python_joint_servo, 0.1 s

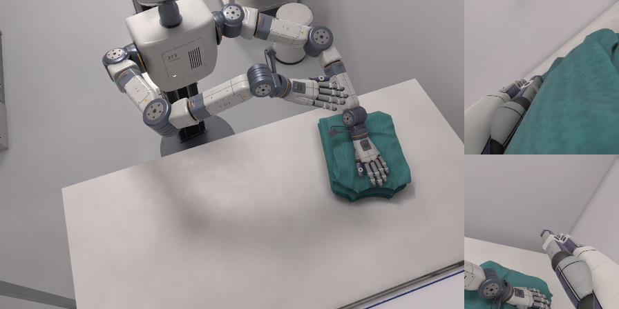R joints 100 -5 -69 67 86 -56 23, 543 262 384, -2 39 -92, 55 77 31, 30, tips 55 104 74, 27 144 97, 5 154 102, -18 145 97, -40 123 85. L joints 73 55 -96 60 111 -9 -21, 735 442 13, 38 -5 -92, -91 14 -38, 30, tips 56 -104 75, 27 -144 96, 4 -153 102, -18 -146 96, -40 -124 83. Torso joints 638. Base. Camera 1057 -245 1333, -43 18 -89, 46 89 -4
right.servo_j([1.746, -0.083, -1.202, 1.162, 1.498, -0.979, 0.393])
right.gripper.move(0.030)
right.move_thumb(0.055, 0.104, 0.074)
right.move_index(0.027, 0.144, 0.097)
right.move_middle(0.005, 0.154, 0.102)
right.move_ring(-0.018, 0.145, 0.097)
right.move_little(-0.040, 0.123, 0.085)
left.servo_j([1.274, 0.956, -1.681, 1.047, 1.932, -0.151, -0.364])
left.gripper.move(0.030)
left.move_thumb(0.056, -0.104, 0.075)
left.move_index(0.027, -0.144, 0.096)
left.move_middle(0.004, -0.153, 0.102)
left.move_ring(-0.018, -0.146, 0.096)
left.move_little(-0.040, -0.124, 0.083)
torso.move(0.638)
base.move(0.000, 0.000, 0.000)

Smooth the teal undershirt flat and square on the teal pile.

right.servo_j([1.745, -0.088, -1.202, 1.151, 1.501, -0.979, 0.385])
right.gripper.move(0.029)
right.move_thumb(0.056, 0.104, 0.074)
right.move_index(0.026, 0.143, 0.097)
right.move_middle(0.005, 0.153, 0.102)
left.servo_j([1.225, 0.935, -1.617, 1.008, 1.962, -0.176, -0.427])
left.move_thumb(0.055, -0.105, 0.075)
left.move_middle(0.004, -0.154, 0.102)
left.move_ring(-0.018, -0.145, 0.098)
left.move_little(-0.040, -0.123, 0.085)
